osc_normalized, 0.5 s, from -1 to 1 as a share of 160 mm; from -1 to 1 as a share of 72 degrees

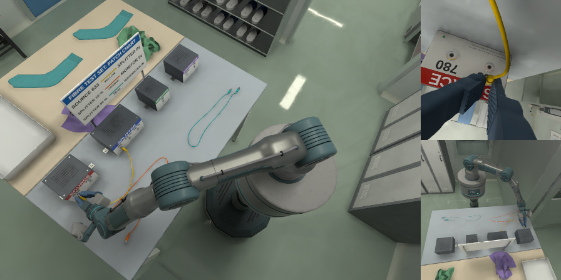R 670 506 82, 85 1 -52, -1 100 0, 10. Base. Camera 202 390 1082, 13 -37 -92, -86 -50 8

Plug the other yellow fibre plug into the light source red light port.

[0.005, 0.002, -0.026, 0.000, 0.000, 0.000, 0.86, 0.000, 0.000, 0.000]
